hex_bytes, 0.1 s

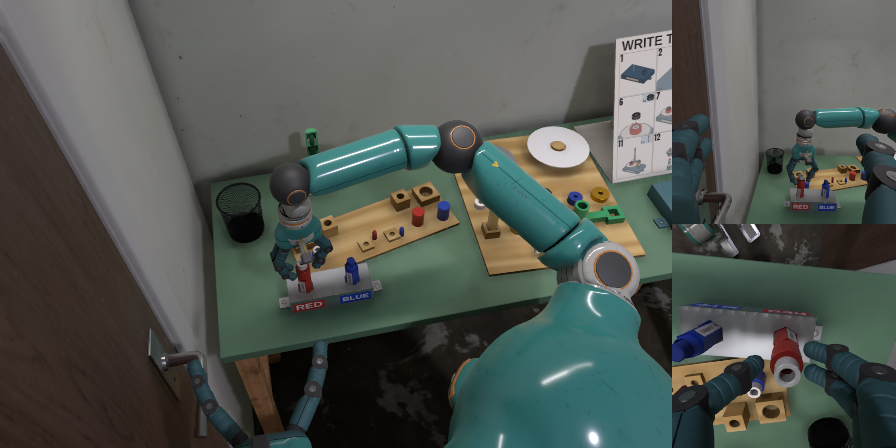R -121 948 684, -1 100 -1, -95 -1 -31, 35, tips 0 -27 145, 12 25 147, -12 26 147. L -129 640 320, -18 -11 98, 98 3 19, 126, tips 0 75 145, 12 -74 147, -12 -74 147. Base. Camera 1068, -5 77 64, 100 6 0

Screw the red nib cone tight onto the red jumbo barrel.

7FB804801801808576B7B800800800800800800800800800800800800800800800000800800800800800800800800800800800800
